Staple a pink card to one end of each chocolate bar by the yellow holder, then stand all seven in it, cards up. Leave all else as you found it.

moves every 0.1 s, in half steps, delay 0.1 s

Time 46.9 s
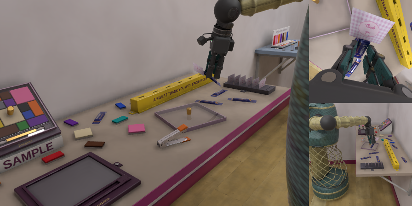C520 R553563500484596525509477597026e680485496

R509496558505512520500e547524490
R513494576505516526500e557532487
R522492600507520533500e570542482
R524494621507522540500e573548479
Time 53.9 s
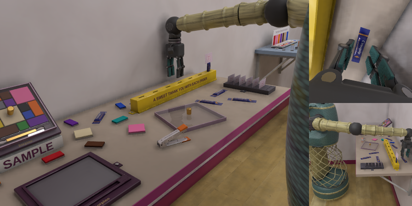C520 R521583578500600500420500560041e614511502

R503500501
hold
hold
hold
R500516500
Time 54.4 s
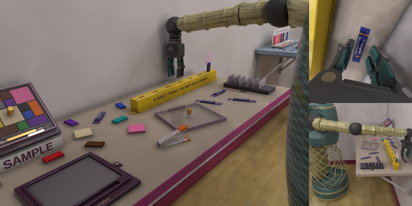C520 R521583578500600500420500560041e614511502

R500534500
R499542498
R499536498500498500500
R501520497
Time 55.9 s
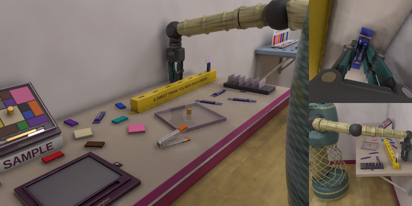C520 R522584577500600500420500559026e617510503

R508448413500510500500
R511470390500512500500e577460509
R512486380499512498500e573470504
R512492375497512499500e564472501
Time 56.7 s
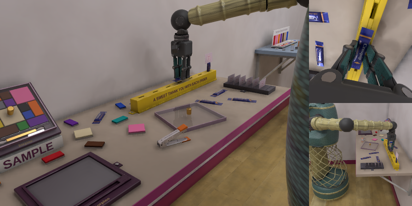C520 R526575534500600501429499571026e642495504

R512502375498514501500e524482496
R510502376496514501500e518480496
R512504375496512499500e511482496
R512504375497512499500e505482496
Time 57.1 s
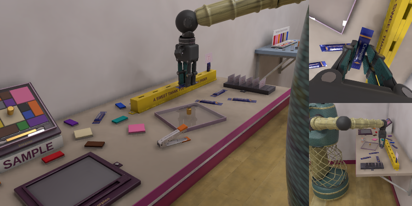C520 R530575504500600501438499578026e648489502

R512504375497512499500e494484496
R510504376497512499500e490484497
R510510374498512501500e480488496
R510512374498514501500e473488496
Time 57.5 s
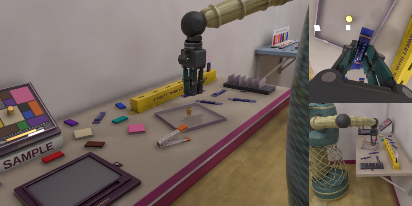C520 R532576481500600501444500583026e647486502

R512514375497514499500e467488496
R513518377497512499500e459494497
R511528384498510501500e453500497
R508538394498510501500e447510499
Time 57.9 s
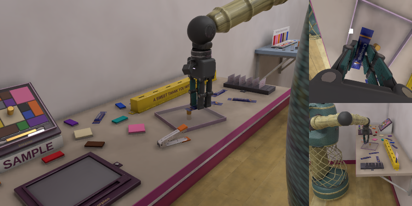C520 R535579455500600501452500588026e640483501

R505540422498508501500e454518501
R503536454e469518502
R502522482499502498500e484510501
Re496506501
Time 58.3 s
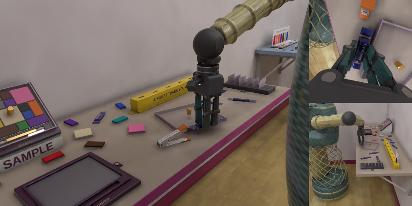C520 R536587438500600500457500590026e631486501

R499498498
hold
hold
hold
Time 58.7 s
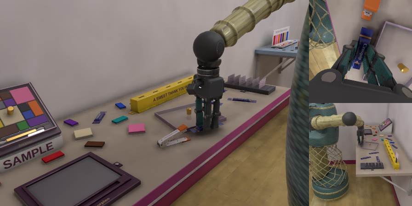C520 R537587437501600500457500590026e630486501

R486510484496500508500
R473518469492500513500
R467520471495500510500e476526504
R468512481e468518500
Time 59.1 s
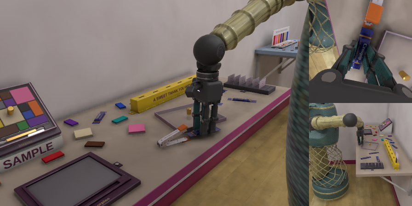C520 R533590433495600497457501590026e628489501

R481506488
R494502496500500500512
hold
hold
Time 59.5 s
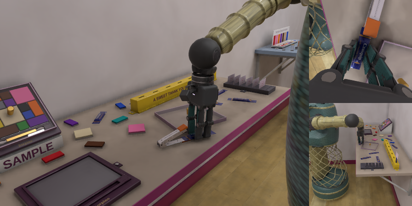C520 R530591431494600497458500591037e624491501

hold
hold
hold
R500496500
R500476500
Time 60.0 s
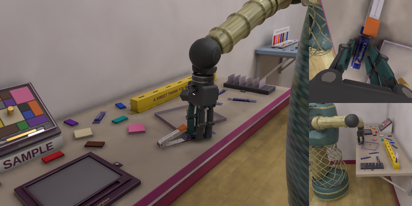C520 R530591431494600497458500591038e624491501

R506456504500498500500
R524450526500496500500e548472498
R542458549500494500478e579480502
R559462573502492499500e608488505
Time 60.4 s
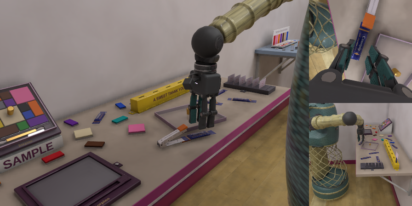C520 R533583435494600497456500590038e629486501

R572466585501492497500e621492501
R576470592501490497500e630492496
R579474594501490497500e628498490
R579478594501490497500e624504485
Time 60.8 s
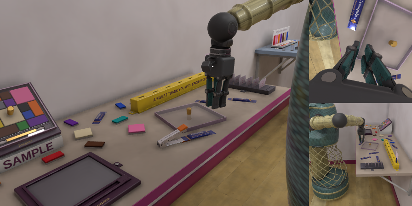C520 R550575456495600497449500586016e662484500

R576482592501490497500e614506480
R575486590503490497500e604508477
R569488584503490497500e592510477
R554492566501492497500e568510481
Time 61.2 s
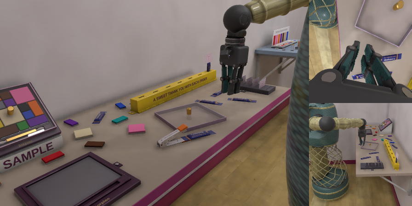C520 R565572473496600498443500582016e680486496

R537494546e546508486
R533496541501496497500
R540496548501494497500
R555496568502492499500e558514478
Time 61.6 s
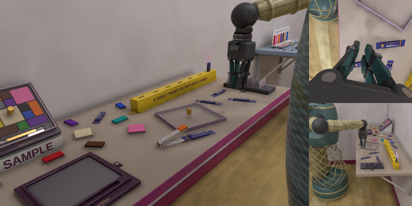C520 R574571485497600498440500580016e693488493

R569496584502492499500e567520473
R579498594501490497500e568520470
R579500594503490497500e562518470
R577504594503490497500e554518473
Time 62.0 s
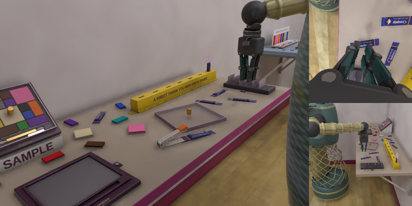C520 R589570503498600498434500575016e707491487

R577506594501490497500e547518476
R576510592501490497500e539518478
R572514585503490497500e532520483
R554512566504492499500
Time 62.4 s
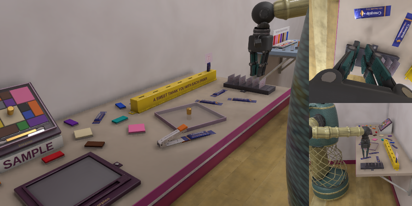C520 R606572523499600499429500570016e717495481

R536508545
R516502522501498497500
hold
hold
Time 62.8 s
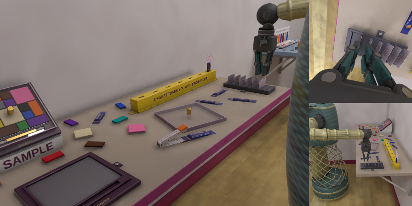C520 R612573531499600499427500568016e721497479

hold
hold
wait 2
R497498499
hold
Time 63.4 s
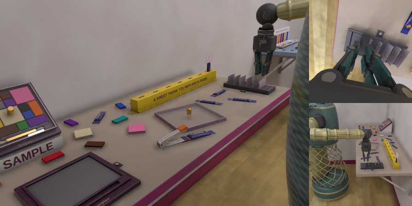C520 R612573531500600500427500568016e721497479

hold
hold
R504518494504500505500
R510534492508500506500
R510540492506500504500
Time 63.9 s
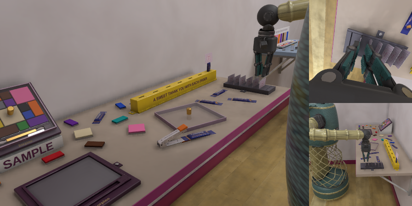C520 R613576531498600501427497568016e722498479

R503532497
R497520499
R497506499500500500484
hold
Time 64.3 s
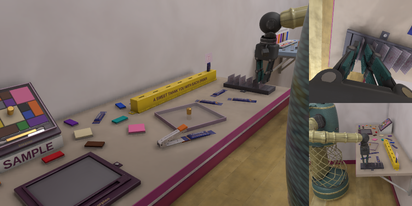C520 R613581530497600503427495568016e723500478

hold
hold
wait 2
R500494500
R499478498
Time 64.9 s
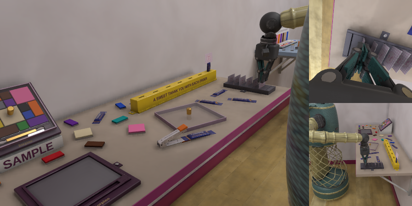C520 R614581530496600503427495568000e723500478

R497462492e506492494
R483462474501492497500e496494501
R464472455501484496500
R442476435499476496500
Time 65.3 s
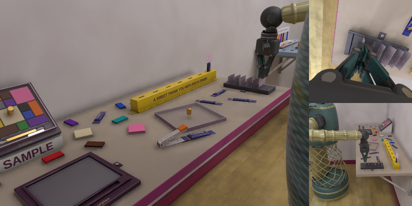C520 R612575528497600503425495566000e724499477

R429476417498472494500
R424478408498468494500e446472529
R421482405498466494500e440478533
R421488406498468494500e432480536
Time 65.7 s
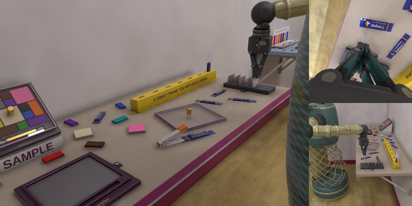C520 R598570511500600503413499550000e715493482

R422492408498468494500e424476537
R423496410498468494500e415476536
R429498417499470496500e417478530
R446500434497478497500e434482523
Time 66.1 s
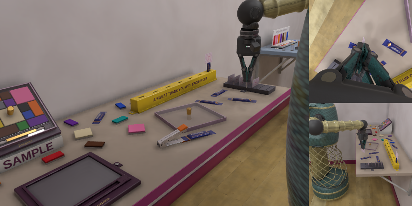C520 R582568491504600503404503527000e698488490

R461500454497484499500e453490516
R465500461499486498500e452494514
R460502452499484498500e444492515
R443504433499478496500e418488520
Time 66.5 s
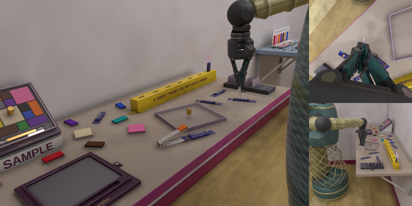C520 R572568480506600503401506513000e686485494

R429506417498470494500e391486522
R425508410498468494500e376488519
R421510406498468494500e368492516
R424514408498468494500e365494508
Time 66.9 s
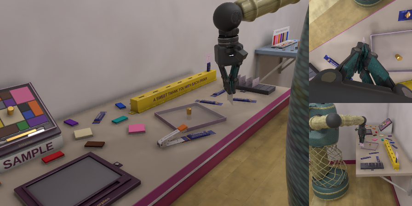C520 R558570463510599504401510493000e664482499

R422518408499468496500e365498502
R425520410499468496500e365506496
R432522418499470496500e374510490
R446520436499478496500e401512489
